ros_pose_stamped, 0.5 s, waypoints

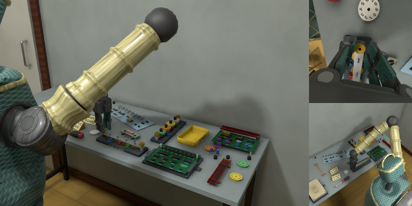R 542 -94 67, 1 1 -100, 95 -30 0, 28. Base. Camera -483 -908 715, 82 43 -38, 46 -89 0
pose: {position: {x: 0.5419, y: -0.0939, z: 0.0669}, orientation: {x: -0.806, y: -0.592, z: -0.005, w: 0.001}}
gripper: {position: 0.0284}
base: {forward: 0.0000, left: 0.0000, turn_left: 0.000}

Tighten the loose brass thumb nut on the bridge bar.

pose: {position: {x: 0.5413, y: -0.0930, z: 0.0663}, orientation: {x: -0.937, y: -0.350, z: -0.005, w: 0.002}}
gripper: {position: 0.0175}
base: {forward: 0.0002, left: 0.0000, turn_left: 0.000}
